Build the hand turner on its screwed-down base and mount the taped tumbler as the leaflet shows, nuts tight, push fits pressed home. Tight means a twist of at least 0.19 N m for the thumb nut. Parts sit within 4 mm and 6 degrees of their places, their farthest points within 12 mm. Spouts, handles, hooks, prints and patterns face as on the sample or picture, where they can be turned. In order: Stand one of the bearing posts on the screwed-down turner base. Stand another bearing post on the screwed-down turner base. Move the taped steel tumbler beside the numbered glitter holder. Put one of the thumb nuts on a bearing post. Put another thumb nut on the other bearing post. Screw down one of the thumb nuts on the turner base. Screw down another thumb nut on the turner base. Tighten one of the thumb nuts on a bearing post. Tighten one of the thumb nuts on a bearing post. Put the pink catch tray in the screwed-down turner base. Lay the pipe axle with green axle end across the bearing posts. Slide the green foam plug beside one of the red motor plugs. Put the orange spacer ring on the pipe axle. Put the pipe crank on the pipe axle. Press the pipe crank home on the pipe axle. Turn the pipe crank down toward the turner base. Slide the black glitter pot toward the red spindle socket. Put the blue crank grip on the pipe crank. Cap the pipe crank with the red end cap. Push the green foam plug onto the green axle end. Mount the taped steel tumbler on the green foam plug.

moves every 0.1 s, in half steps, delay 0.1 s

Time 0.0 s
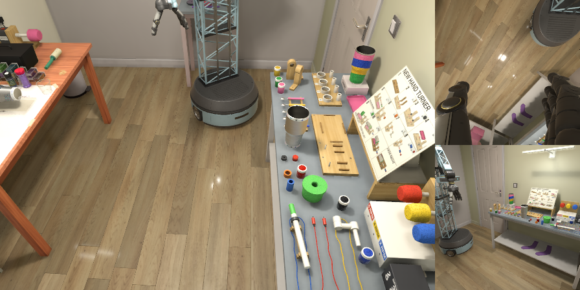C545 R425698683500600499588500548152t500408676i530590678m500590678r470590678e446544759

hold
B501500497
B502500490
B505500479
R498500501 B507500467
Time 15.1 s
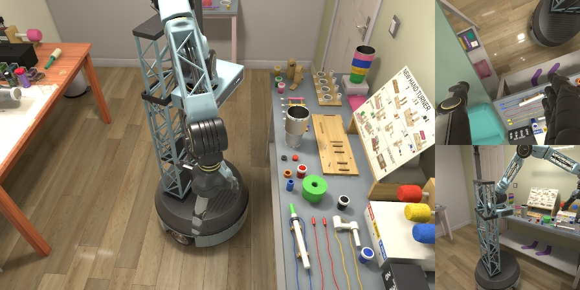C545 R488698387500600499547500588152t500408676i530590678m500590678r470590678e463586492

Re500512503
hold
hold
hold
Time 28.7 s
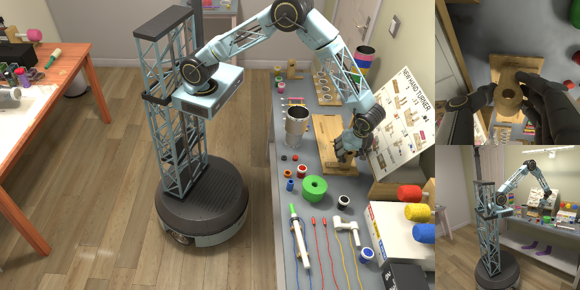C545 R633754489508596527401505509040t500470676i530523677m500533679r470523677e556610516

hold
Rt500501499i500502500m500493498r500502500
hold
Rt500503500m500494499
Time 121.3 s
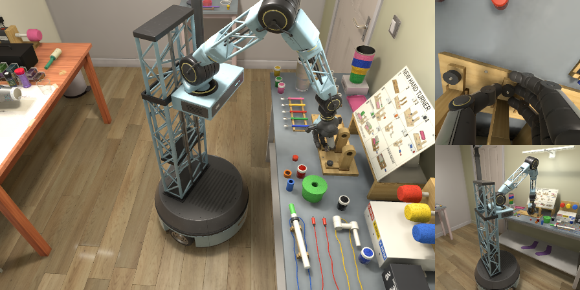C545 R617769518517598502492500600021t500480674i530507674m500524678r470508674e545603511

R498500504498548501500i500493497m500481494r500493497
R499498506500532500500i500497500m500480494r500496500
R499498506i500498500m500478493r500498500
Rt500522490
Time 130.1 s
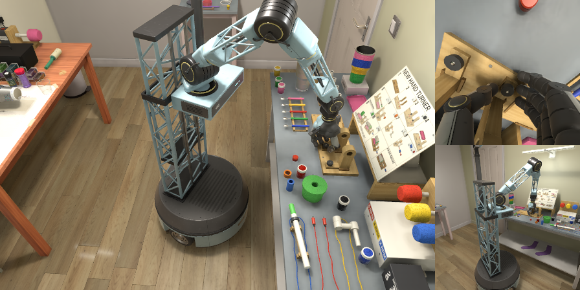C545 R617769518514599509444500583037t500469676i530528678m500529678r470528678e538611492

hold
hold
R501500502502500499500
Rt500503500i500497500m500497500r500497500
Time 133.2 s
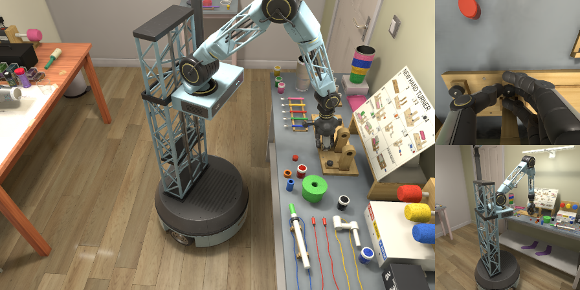C545 R617769518517598499514499599021t500480674i530498672m500524679r470500672e547601517

Ri500502500r500502500
Rt500500499i500503500m500501500
Rt500500499r500502500
Rt500496499i500506501m500505499r500506501
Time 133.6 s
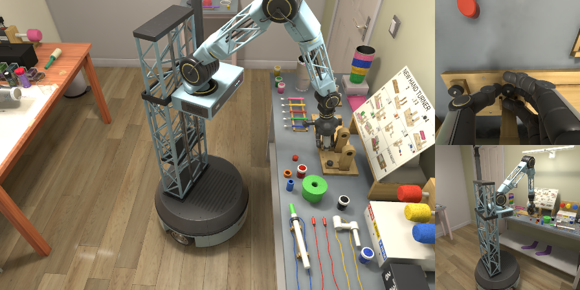C545 R617769518518598499515499599025t500477674i530500672m500525679r470501672e548601518

Rt500490501i500517504m500507499r500518504
Rt500487501i500523505m500505499r500523505
Rt500490501i500521504m500501499r500520504
Rt500496501m500498500
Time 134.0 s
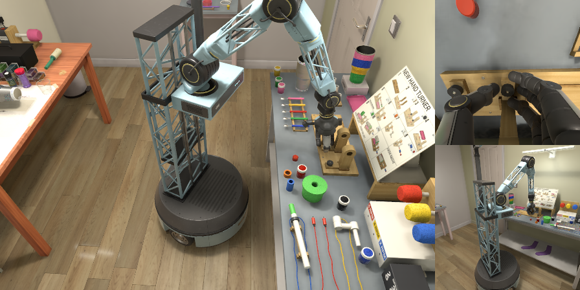C545 R617769519518598498515499599040t500468675i530518676m500531678r470519676e548601518

Rt500501501i500507501r500506501
Rt500503501r500503501
Rt500504501i500502501
Rt500503500
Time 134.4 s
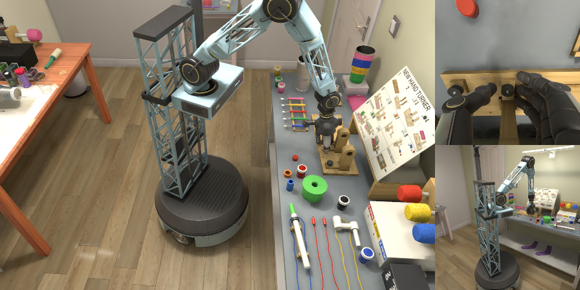C545 R617769518518598498515499599039t500467676i530527677m500529678r470528678e548601518

hold
R500500500498494501500
R500500500500486500500
R500500500500470500500
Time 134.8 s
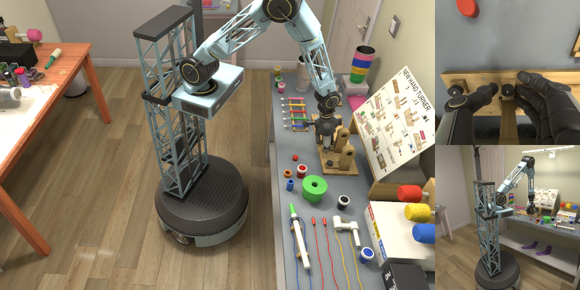C545 R617769519517598498512499599036t500469676i530528678m500529678r470528678e547601517

R500500497500454500500
R502500499500438500500
R503500497502428499500
R502500496502422499500
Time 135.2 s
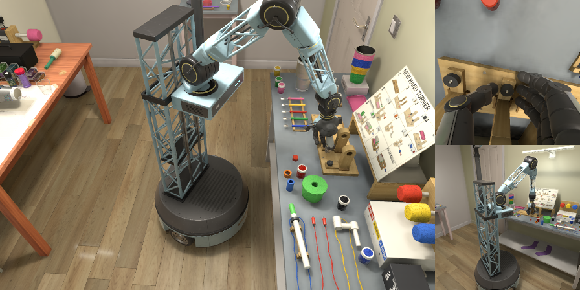C545 R617769519517599504478500598036t500469676i530528678m500529678r470528678e542606503

R502498496502422499500
R503498500502436499500
R503500500502464499500
hold
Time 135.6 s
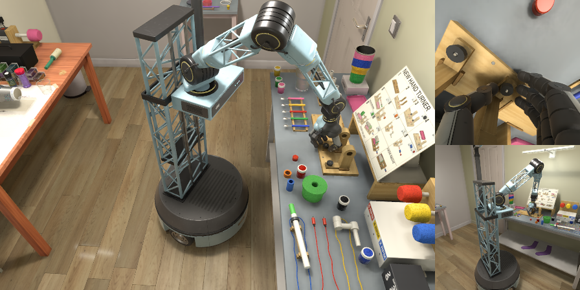C545 R618769518513598512436500576036t500469676i530528678m500529678r470528678e536614488

R498500501500498500500
hold
Rt500501500i500499500m500498500r500499500
R499500498t500504500i500495500m500495500r500496500
Rt500505500m500494500
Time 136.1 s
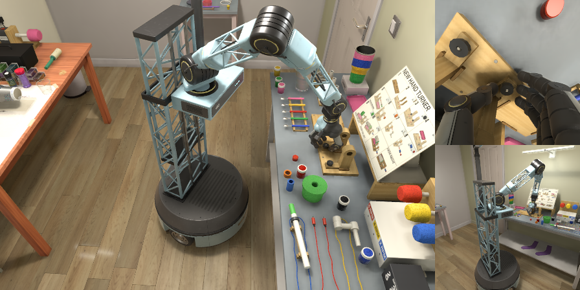C545 R618769518513598512434500575035t500469676i530528678m500528678r470528678e536614488

R497500497t500505500i500495500m500494500r500495500
R499502498t500505500i500495500m500494500r500495500
Rt500499500i500495500m500494499
Rt500499500i500495500m500499499r500495500
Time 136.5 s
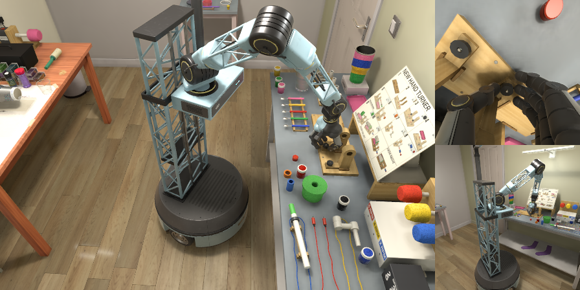C545 R617769518513598512434499575027t500473676i530522678m500524679r470522678e536614488

Ri500495500r500495500
Ri500495500
R500502500498502501500i500495500r500495500
R500500500498506501500i500496500m500500501r500495500
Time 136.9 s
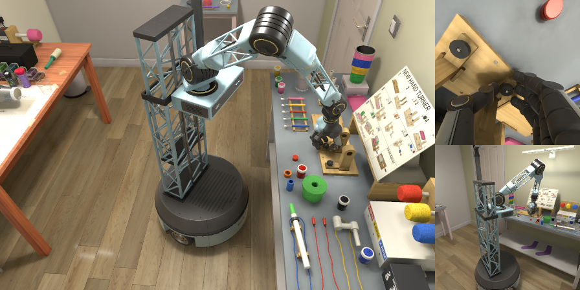C545 R617769518513598512434499575028t500472676i530516678m500524678r470517678e536614488

R500500500499514498500t500509497i500497498m500496499r500497499
R500500500499524498500t500519493i500492496m500490497r500493497
R498502501500536500500t500529487i500487494m500484494r500488494
R500502503500544500500m500482494r500489495
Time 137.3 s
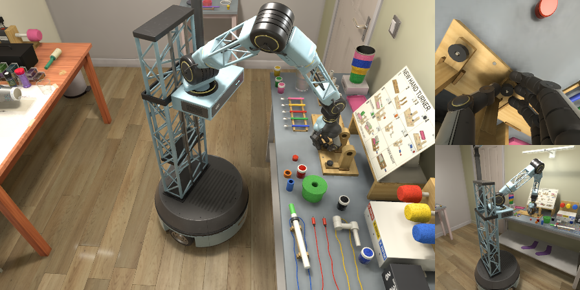C545 R617769518514599510443500582025t500476675i530510676m500525678r470511676e538611492

R498502504500552500500t500525489m500480494
R498502507497556500500t500523490m500478493
R499502508497558500500i500498500r500498500
R496502508497556500500m500478493
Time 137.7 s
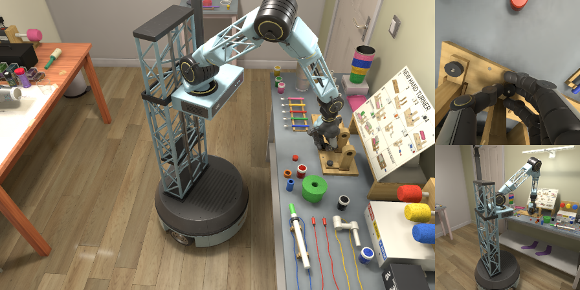C545 R617769517516599505475499597021t500481674i530501672m500525678r470502672e542605504

R494502508499556498500
R496500508499552498500i500499500m500478493r500499500
R501500507498536501500t500522491i500499500r500499500
R504500505498518501500i500498500m500478493
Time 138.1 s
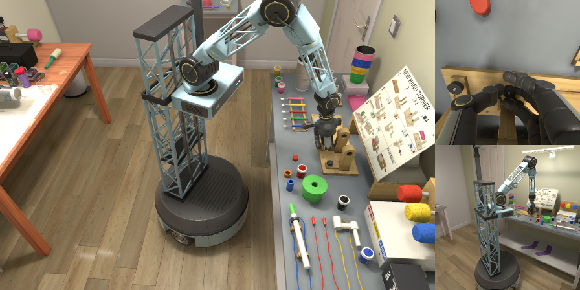C545 R616769518518598499511499599019t500482673i530499672m500524678r470500672e547601517

R504500505r500499500
hold
Rm500476492r500498500
Rt500513495m500485496r500499500
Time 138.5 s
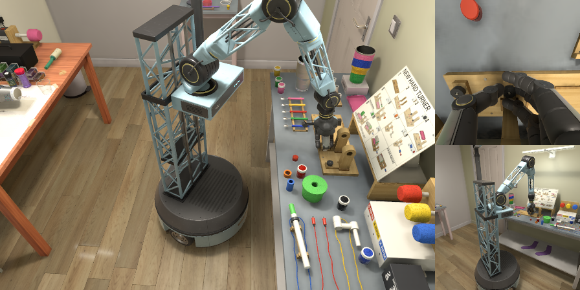C545 R616769518517599498515500599019t500482674i530498672m500524678r470499672e547601518

Rt500502499m500497499r500501500
Rt500499500i500501500m500501500
Ri500502500r500502500
Rt500500499m500501500r500502500
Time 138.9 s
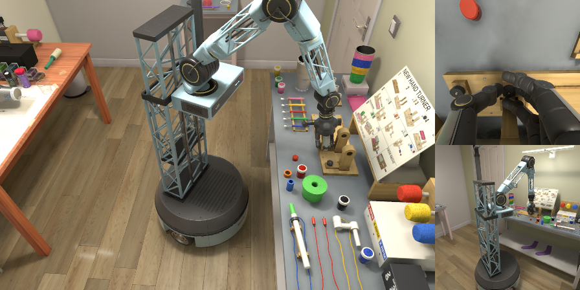C545 R617769518517599498515500599023t500479675i530498672m500526678r470500672e548601518

Ri500502500m500501500r500502500
Rt500498500i500505501m500504500r500505501
Rt500492500i500515503m500508499r500515503
Rt500487501i500521505m500508500r500522505
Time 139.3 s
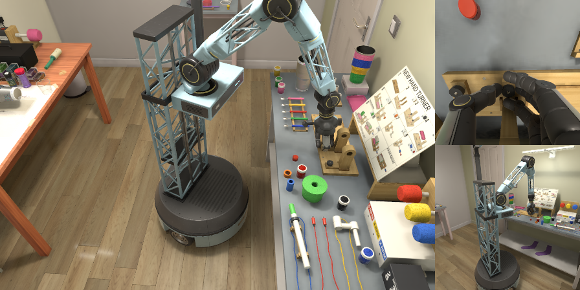C545 R617769518517598498515500599029t500476675i530504673m500529678r470506673e548601519

Rt500487501i500523504m500505500r500521504
Rt500494501i500516503m500501500r500514503
Rt500500501i500510502m500498500r500508502
Ri500505501r500504501
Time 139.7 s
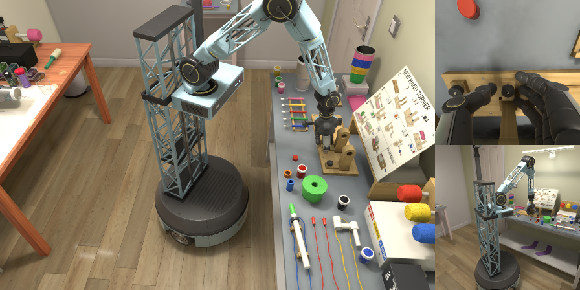C545 R617769518517598498515500599044t500466676i530526678m500533678r470526678e548601519

Rt500503500m500497500
Rm500497500
Rm500497500
R500500500500496500500
R500500500500488500500
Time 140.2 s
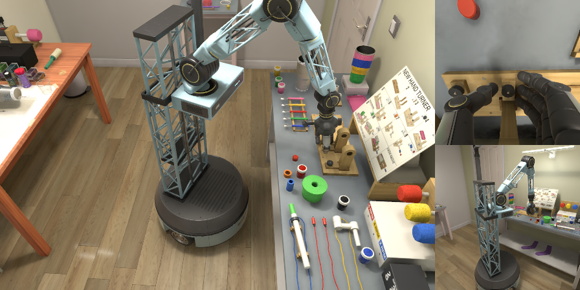C545 R617769518517598498515500599037t500469676i530528678m500530678r470528678e548601519

R499500498500474500500
R500500497500456500500
R500500497502440499500
R503500497502430499500
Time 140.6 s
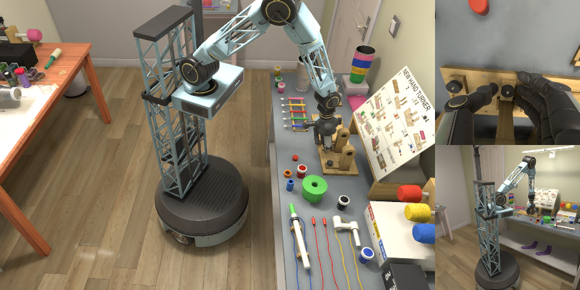C545 R617769518517599501493500600037t500469676i530528678m500529678r470528678e544603509

R502500496502424499500
R503498497500422500500
R503498497502430499500
R502500499502456499500
